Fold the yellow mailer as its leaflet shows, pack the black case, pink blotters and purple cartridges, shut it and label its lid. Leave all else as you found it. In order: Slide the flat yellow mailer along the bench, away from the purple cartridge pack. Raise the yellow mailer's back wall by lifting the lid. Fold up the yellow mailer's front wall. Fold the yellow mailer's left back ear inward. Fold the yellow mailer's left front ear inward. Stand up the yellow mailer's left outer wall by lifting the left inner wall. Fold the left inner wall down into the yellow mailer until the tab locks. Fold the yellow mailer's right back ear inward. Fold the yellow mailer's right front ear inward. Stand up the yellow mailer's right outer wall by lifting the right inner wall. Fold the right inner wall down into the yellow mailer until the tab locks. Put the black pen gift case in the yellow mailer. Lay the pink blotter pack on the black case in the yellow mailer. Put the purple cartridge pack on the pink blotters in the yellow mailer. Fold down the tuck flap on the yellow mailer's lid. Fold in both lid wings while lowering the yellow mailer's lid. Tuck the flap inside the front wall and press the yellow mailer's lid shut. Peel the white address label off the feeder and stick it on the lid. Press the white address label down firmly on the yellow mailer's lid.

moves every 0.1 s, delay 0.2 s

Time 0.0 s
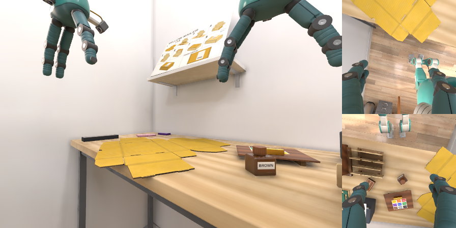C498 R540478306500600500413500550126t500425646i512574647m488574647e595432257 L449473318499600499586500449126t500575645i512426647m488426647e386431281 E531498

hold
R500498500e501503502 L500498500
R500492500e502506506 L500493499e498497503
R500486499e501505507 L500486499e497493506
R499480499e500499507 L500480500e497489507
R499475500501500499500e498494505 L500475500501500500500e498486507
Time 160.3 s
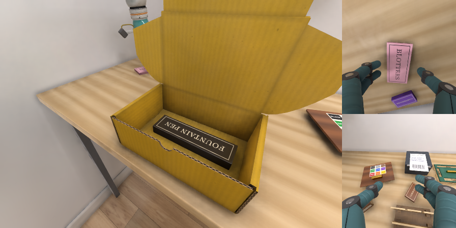C539 R612518256534557575591500459069t500456645i512543647m488542646e580531154 L476549394508600504445502583078t500548646i512454647m488453646e437483326 E534539

L500499499
hold
hold
hold
L500500500500501500500
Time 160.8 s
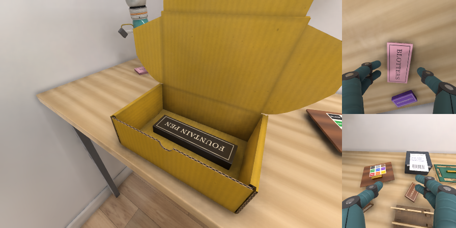C539 R612518256533557575591500459069t500456645i512543647m488542646e580531154 L476549394508600504445502583078t500548646i512454647m488453646e437483326 E534539

L500501499500502500500t500497500i500503500m500503500
L500502499t500495500m500504500
L500503500t500497500m500503500
L500506500t500495500i500503500m500504500
L501508500t500500499i500501500m500501500
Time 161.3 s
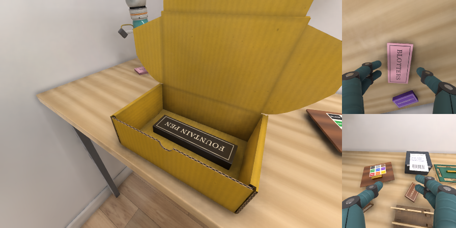C539 R612518256533557575591500459069t500456645i512543647m488542646e580531154 L476549393508600503446502584072t500545646i512456647m488456646e437484326 E534539

L500511500t500501500
L500511500t500502500m500499500
L500508500
hold
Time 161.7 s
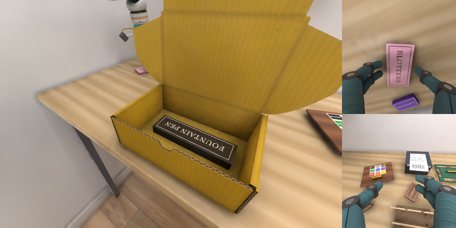C539 R612518256533557575591500459069t500456645i512543647m488542646e580531154 L476553393508600503446502584070t500544645i512457647m488457646e438485325 E534539

Li500499500
hold
Lt500496500i500504500m500504500
Lt500488500i500512500m500512500
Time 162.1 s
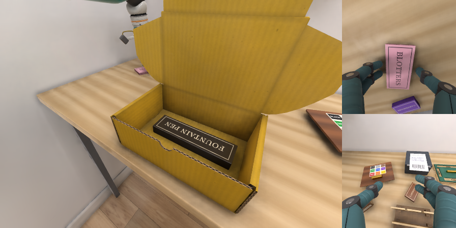C539 R612518256533557575591500459069t500456645i512543647m488542646e580531154 L476554393509600503446502584071t500545646i512457646m488457646e439485325 E534539

Lm500512500
Lt500499500i500501501m500501500
Lt500494499i500506500m500504500
Lt500488497i500509499m500509498
Lt500483497i500513499m500513498
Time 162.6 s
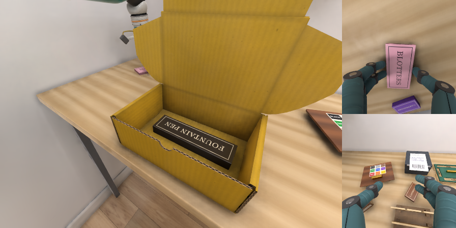C539 R612518256533557575591500459069t500456645i512543647m488542646e580531154 L476553394508600503446502584056t500537646i512464646m488465647e439485325 E534539

Li500513498
Lt500486497i500514498m500514497
Lt500486497i500514498m500515497
hold
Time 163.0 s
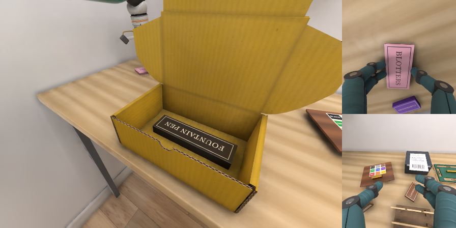C539 R612518256533557575591500459069t500456645i512543647m488542646e580531154 L476554393509600503446502584050t500533645i512466646m488466646e439485325 E534539

L498502501
L498498501
L499493501
L500488501
L500486500
L500492499
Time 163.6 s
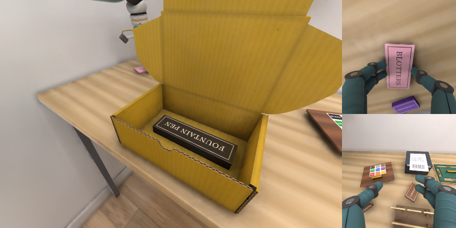C539 R612518256534557575591500459069t500456645i512543647m488542646e580531154 L476552393508600503446502584050t500534645i512466646m488467646e437484325 E534539

hold
L500500500
hold
B499500500
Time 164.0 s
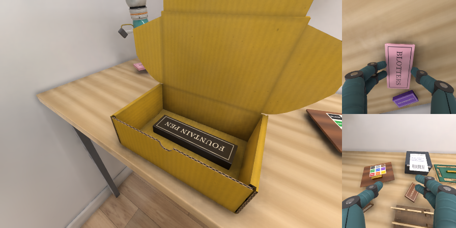C539 R612518256534557575591500459069t500456645i512543647m488542646e580531154 L476549393508600503446502584050t500534645i512467646m488467646e436483326 E534539

B490500500
B475500500
B460499500
B450499500
B449499499
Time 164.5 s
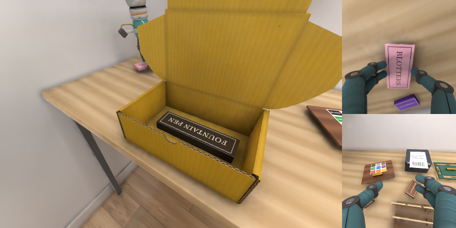C539 R612518256533557575591500459069t500456645i512543647m488542646e580531154 L476549393508600503446502584050t500534645i512467646m488467646e436483325 E534539

B456499499
B470499500
B487500500
hold
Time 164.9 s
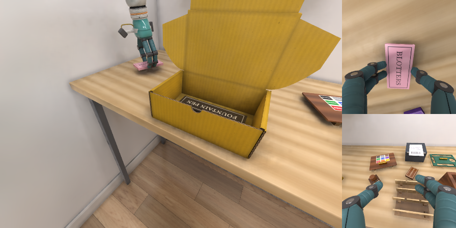C539 R612518256534557575591500459069t500456645i512543647m488542646e581532155 L476548394509600504446501584050t500534645i512467646m488467646e437484326 E534539

hold
hold
hold
hold
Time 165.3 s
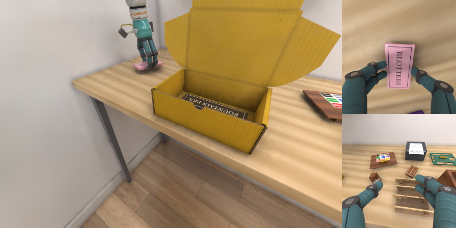C539 R612518256533557575591500459069t500456645i512543647m488542646e580531154 L476549393508600503446502584050t500534645i512467646m488467646e436483325 E534539

hold
hold
hold
hold
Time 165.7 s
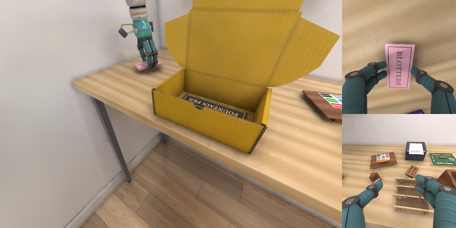C539 R612518256533557575591500459069t500456645i512543647m488542646e580531154 L476549393508600503446502584050t500534645i512467646m488467646e436483326 E534539

L500482500
L500464500
L500456500
L500462499
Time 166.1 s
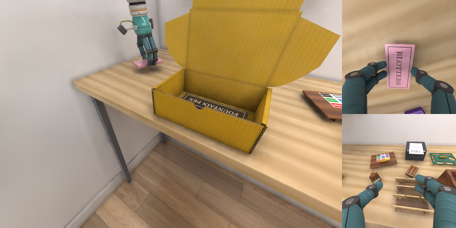C539 R612518256534557575591500459069t500456645i512543647m488542646e580531154 L476541394508600504446501584050t500534645i512467646m488467646e435480326 E534539

L500471500
L500480499
L499490495
L499496490500499500500
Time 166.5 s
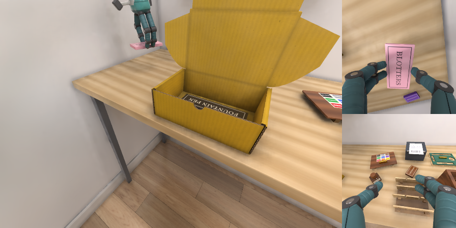C539 R612518256533557575591500459069t500456645i512543647m488542646e580531154 L476528393508600504446501584050t500534645i512467646m488467646e433475327 E534539

L498500481500498500500
L497501472500498500500
L497500463499497500500
L498500458499497500500
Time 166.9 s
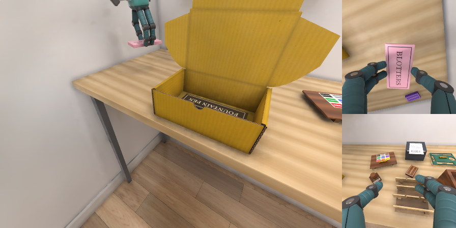C539 R612518256533557575591500459069t500456645i512543647m488542646e580531154 L475527386508600504445501583050t500534645i512467646m488467646e424477325 E534539

L498500453499496500500e465499489
L499500450500496499500
L500500448500496499500
L502500448499495500500
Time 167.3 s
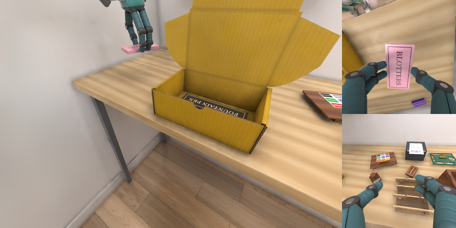C539 R612518256533557575591500459069t500456645i512543647m488542646e580531154 L474527366508600505440501580050t500534645i512467646m488467646e409477321 E534539

L504500450499495500500
L507500453499495500500
L509500457499495500500
L511501462499495500500
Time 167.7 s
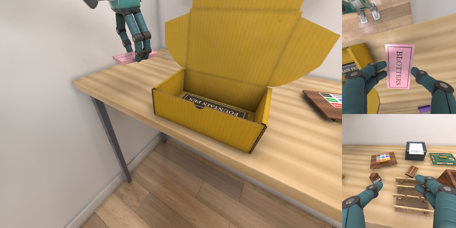C539 R612518256533557575591500459069t500456645i512543647m488542646e580531154 L476527345507600506434501575050t500534645i512467646m488467646e401476317 E534539

L515501470499495499500
L519500478499495500500
L523499485499495500500
L526500488500495500500
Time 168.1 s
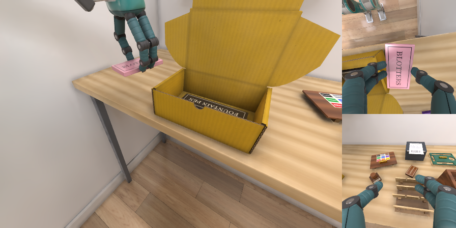C539 R612518256534557575591500459069t500456645i512543647m488542646e580531154 L482527331507600505429501570050t500534645i512467646m488467646e405479318 E534539

L530501489500495500500
L533500489500494500500
L536500489500494500500
L539500488500494500500e540502508
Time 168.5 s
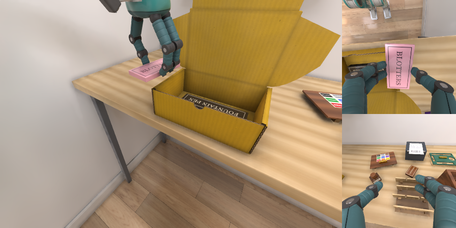C539 R612518256534557575591500459069t500456645i512543647m488542646e580531154 L494527326507600506423501564050t500534645i512467646m488467646e418484322 E534539

L542501489500494499500e542495508
L545500491500494499500
L546501491500494500500
L545500493500494500500e546498500
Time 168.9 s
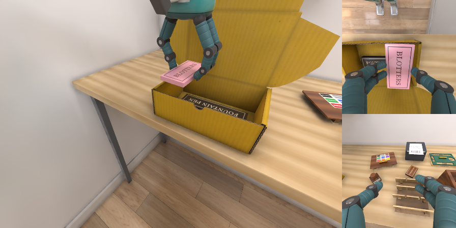C539 R612518256534557575591500459069t500456645i512543647m488542646e580531154 L512527322506600506418502557050t500534645i512467646m488467646e436484326 E534539

L528500496e527494500
hold
L500500500
hold
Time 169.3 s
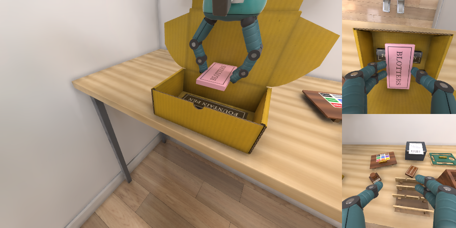C539 R612518256534557575591500459069t500456645i512543647m488542646e580531154 L524527320505600506415501552050t500534645i512467646m488467646e449483326 E534539

L500502500
L503509501
L505518502
L503522501
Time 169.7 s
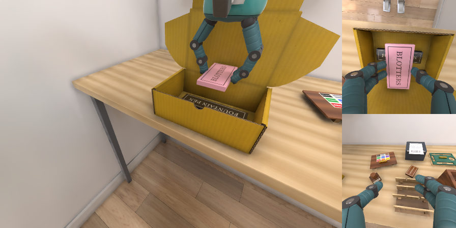C539 R612518256534557575591500459069t500456645i512543647m488542646e580531154 L525529320506600506415502552050t500534645i512467646m488467646e449484325 E534539

L501521500
L500519500
L500519500
L500518500
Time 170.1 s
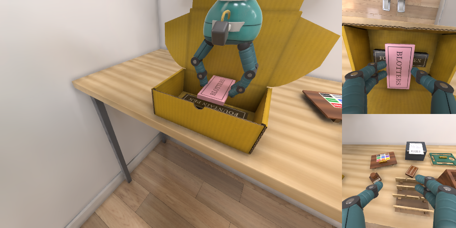C539 R612518256533557575591500459069t500456645i512543647m488542646e580531154 L526538320506600506415502552050t500534645i512467646m488467646e449488324 E534539

L500517500
L500516500
L500514500
L500508500
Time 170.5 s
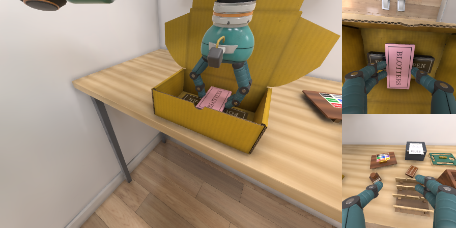C539 R612518256533557575591500459069t500456645i512543647m488542646e580531154 L526545320506600506415502552050t500534645i512467646m488467646e448492323 E534539

L500502500
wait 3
Lt500489498i500509499m500510499
Lt500496500i500503500m500503500
Lt500501500i500499500m500499500
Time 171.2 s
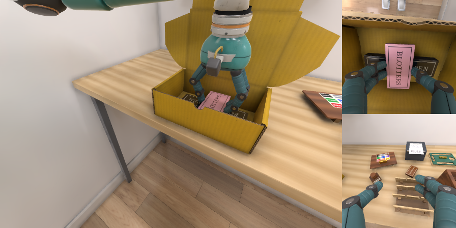C539 R612518256533557575591500459069t500456645i512543647m488542646e580531154 L526547320506600506415502552050t500534645i512467646m488467646e448493323 E534539

Lt500502500i500498500m500498500
Lt500503500i500497500m500497500
Lt500504500i500496500m500496500
Lt500507500i500492501m500494500
Lt500507500i500492501
Lt500506500i500491501
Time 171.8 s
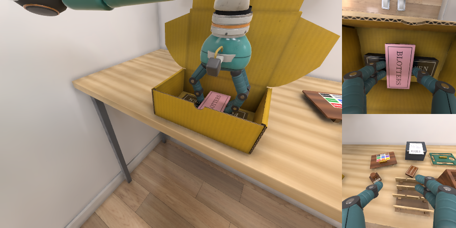C539 R612518256533557575591500459069t500456645i512543647m488542646e580531154 L526547320506600506415502552057t500538645i512464646m488463647e448493323 E534539

Lt500502500i500491501
L500500500t500499500
L500496500i500493501
L500489500
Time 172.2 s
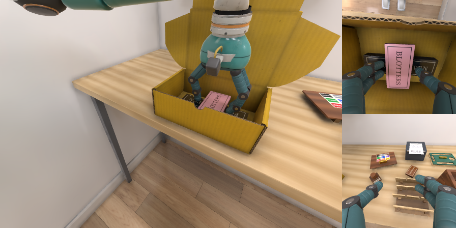C539 R612518256533557575591500459069t500456645i512543647m488542646e580531154 L526547320506600506415502552068t500544645i512459646m488459647e448493323 E534539

L500478500i500501500
L500469500i500505499
L500460500
L500458500
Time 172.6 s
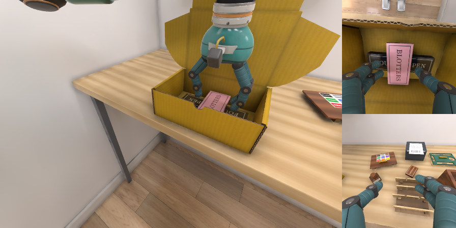C539 R612518256534557575591500459069t500456645i512543647m488542646e580531154 L526541320506600506415502552069t500542645i512454647m488459647e449489324 E534539

L500471499i500502500
hold
L500500500
hold
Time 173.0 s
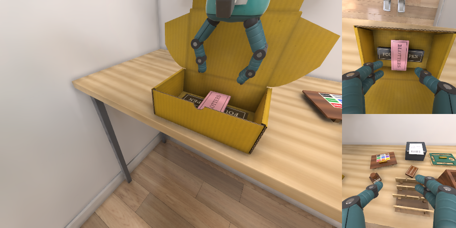C539 R612518256534557575591500459069t500456645i512543647m488542646e580531154 L526527320506600506415502552066t500542645i512458646m488459647e450483325 E534539

hold
hold
L477500509501498500500t500508500i500491500m500491500
L454501519501497499500t500515500i500485500m500485500
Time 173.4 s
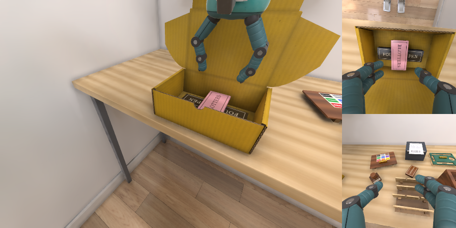C539 R612518256533557575591500459069t500456645i512543647m488542646e580531154 L526527320506600506415502552066t500542645i512459646m488459647e450483325 E534539

L444502523501497499500
L447502521501498499500
L451502520501498499500
L454503520501498500500
